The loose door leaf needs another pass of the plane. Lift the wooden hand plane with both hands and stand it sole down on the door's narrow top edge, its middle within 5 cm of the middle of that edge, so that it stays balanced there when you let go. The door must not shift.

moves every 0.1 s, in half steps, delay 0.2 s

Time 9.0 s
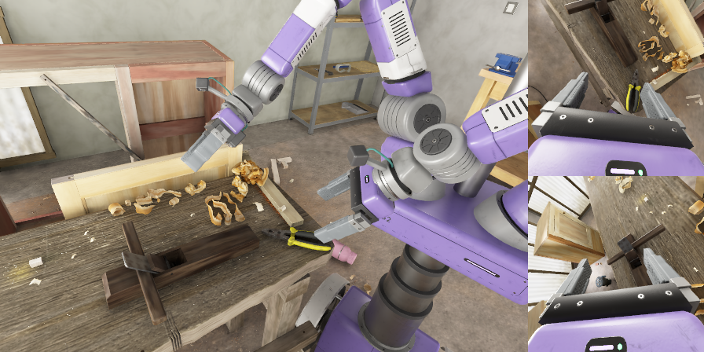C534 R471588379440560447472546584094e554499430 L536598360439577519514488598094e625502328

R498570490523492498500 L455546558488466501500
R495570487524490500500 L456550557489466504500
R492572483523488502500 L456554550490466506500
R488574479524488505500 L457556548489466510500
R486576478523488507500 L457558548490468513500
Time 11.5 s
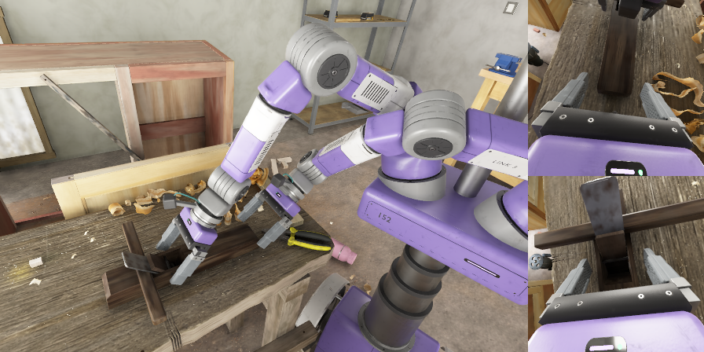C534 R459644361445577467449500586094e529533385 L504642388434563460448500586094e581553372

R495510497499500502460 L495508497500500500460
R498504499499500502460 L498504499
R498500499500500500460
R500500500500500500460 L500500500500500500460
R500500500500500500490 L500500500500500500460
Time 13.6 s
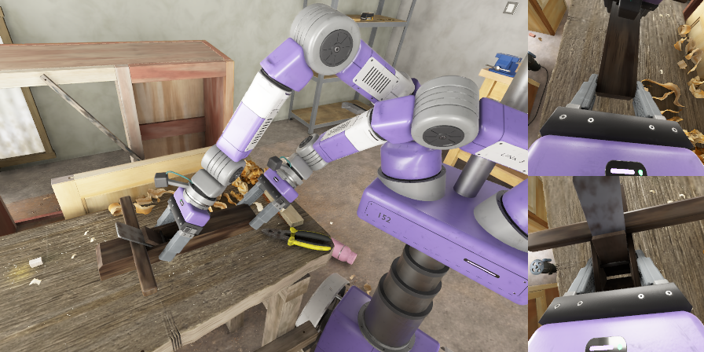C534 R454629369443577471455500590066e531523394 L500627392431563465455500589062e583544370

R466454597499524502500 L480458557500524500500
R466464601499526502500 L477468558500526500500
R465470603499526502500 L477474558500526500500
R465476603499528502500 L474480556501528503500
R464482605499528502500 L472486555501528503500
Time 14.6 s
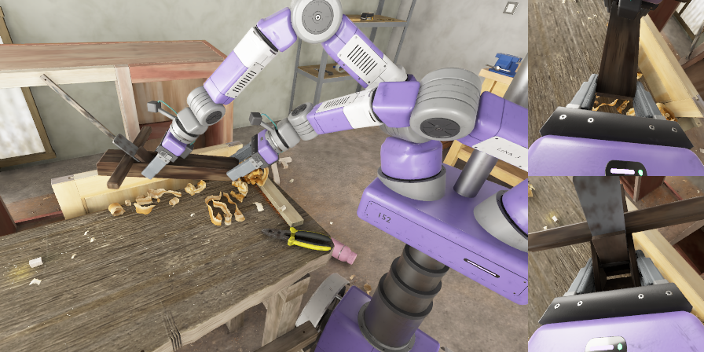C534 R435617423436577501502500600066e528521421 L487615422423563501502500600062e583546375

R477504578499522502500 L471506542501520503500
R481506564499516502500 L474510536501516503500
R483506554499514502500 L478510532501512503500
R488508541499510502500e489522515 L483510527503510504500
R493510530500506500500e490520511 L488512521
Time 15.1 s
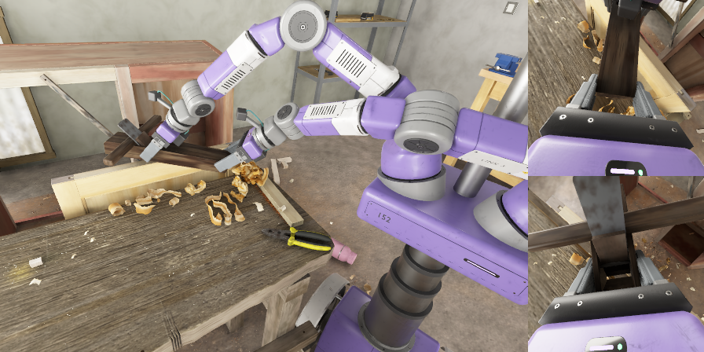C534 R429619442437576512519500598066e526526429 L481617432424563514518500598062e582555379

R494508517e493516510 L491510514501502503500
R498506508e495510506 L497508507
Re496504505
L500500500
hold
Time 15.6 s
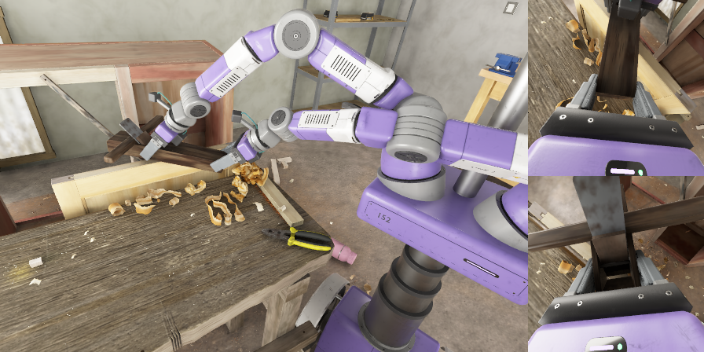C534 R428622448437577515522500597066e524531432 L478620436424563517522500598062e582564383

hold
L500498500
hold
hold
R503492499
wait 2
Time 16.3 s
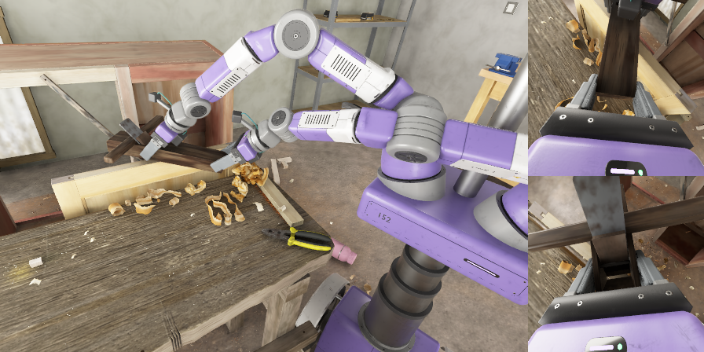C534 R427622448437577514522500598066e523531432 L478620436424563517522500598062e582564384

hold
R504496500 L500500500
R504498500 L500504500
R505502498 L500508500
R504504497 L501508498
R505504498 L501508498
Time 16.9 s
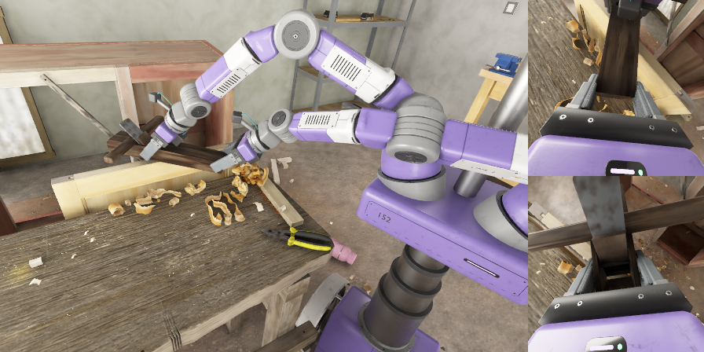C534 R427623448437576514522500598066e523532432 L478621436424562517522500598062e582564384

R504504500 L500508500
R504504500 L500508500
R505504498 L500508500
R504500500
L500504500
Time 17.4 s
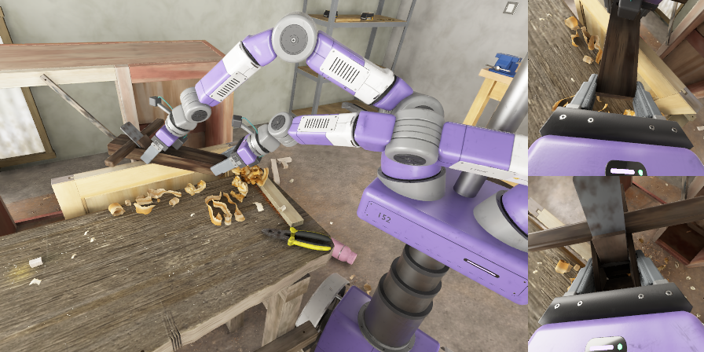C534 R427625448437576514522500598066e522533431 L478623436424563517522500598062e582566384

R504502500498502499500 L500504500
hold
hold
R502496501500500500500 L500498500502500501500
hold
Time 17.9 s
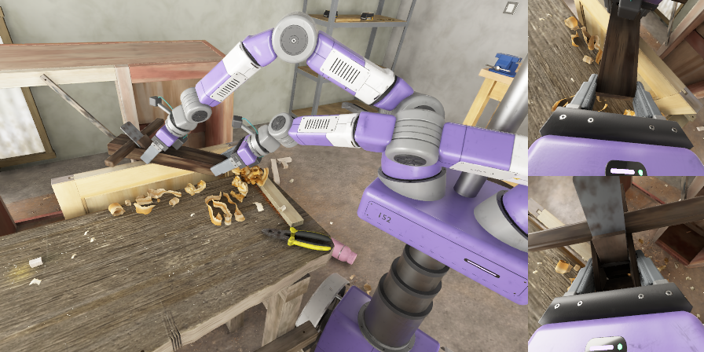C534 R428625447437576515522499598066e522533431 L478623436424562517522500598062e582566384

hold
hold
L502498501
hold
hold
hold
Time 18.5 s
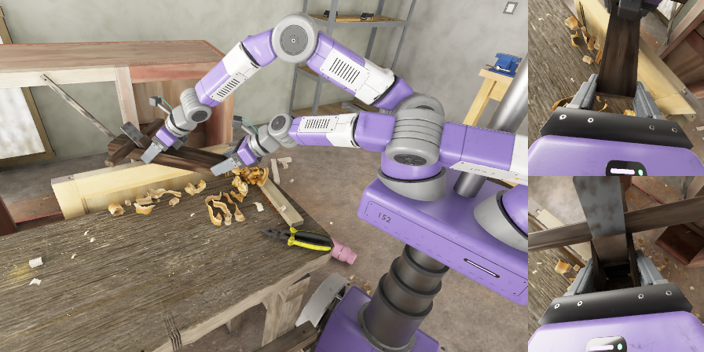C534 R428625448437576515522499598066e522533430 L478623436424562517522500598062e582565384

R500498500500500500528 L500500500500500500532
hold
hold
hold
hold
hold
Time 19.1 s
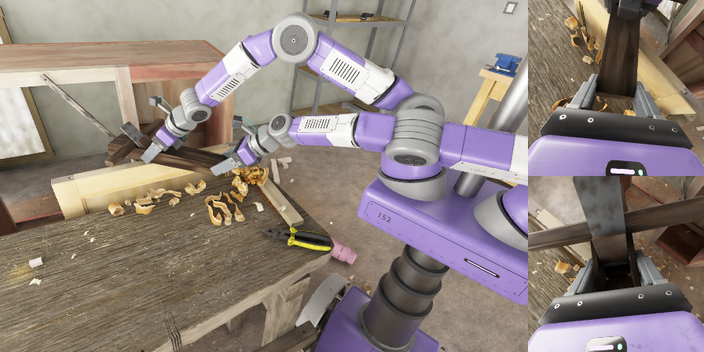C534 R427625448437576515522499598068e522533431 L478623436424562517522500598062e582566384

hold
hold
R503500499 L501498498
R507496499 L505492498
R512486497498500499500 L510484498498500499500
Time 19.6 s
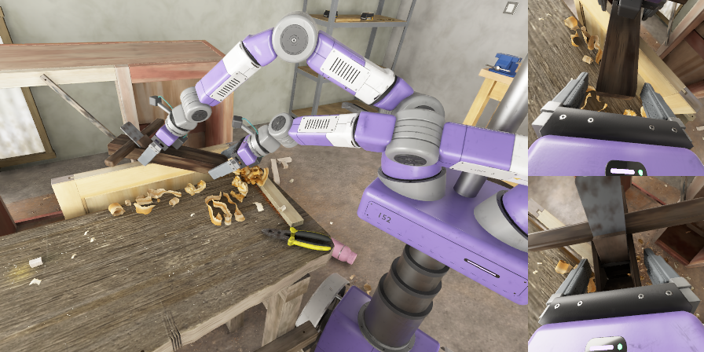C534 R428624448437576515522499598094e522533431 L478623436424562517522500598094e582566384

R521468492 L520468496
R533452491 L528452487
R543436489 L536434470
R552430489 L540430457
R550438488 L534438447
